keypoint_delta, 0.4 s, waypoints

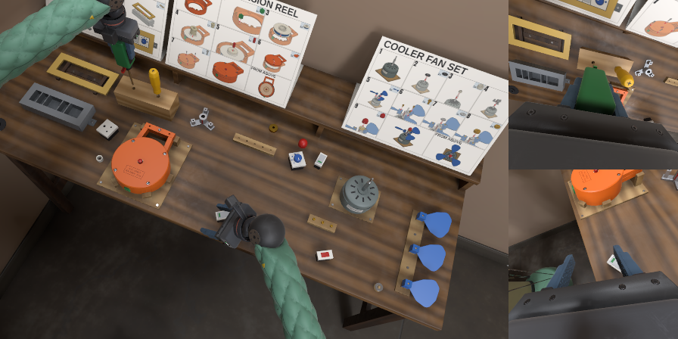R -17 1100 358, -63 69 36, 50 0 86, 72. L -291 956 801, 0 100 0, 95 0 -32, 42. Base. Camera 1201, 8 90 42, 100 -9 0

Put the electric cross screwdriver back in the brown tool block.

R500501500501500500501499500 L500504498491500503509500497 B500500500
